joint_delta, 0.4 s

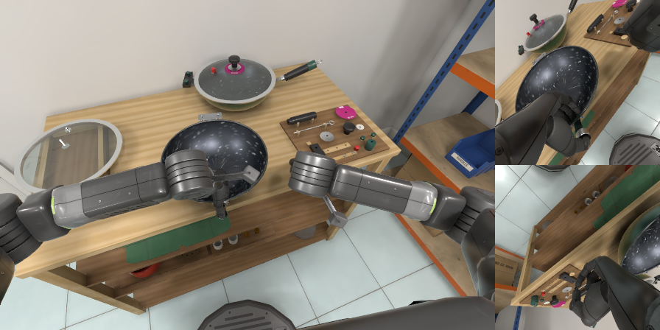R joints 39 45 -63 126 13 -103 -44, 411 -276 128, 52 -80 -31, 27 50 -82, 0, tips 18 35 107, 20 54 108, 7 44 68, -10 41 61, -21 41 54. L joints 59 25 -81 114 40 -86 78, 368 -4 90, -23 -7 -97, -96 17 22, 43, tips 15 -16 125, 21 -77 125, 4 -72 126, -12 -71 122, -27 -71 109. Torso joints 386. Base. Head -10 52. Camera 65 -14 631, 60 -11 -79, -17 -98 0

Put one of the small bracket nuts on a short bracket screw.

R503455342528318419434500t500503499i500497498m500500500r500500500l501500499 L500500500499501502498485t500488498i500505500m500503499r500501500l500500500 B500500500
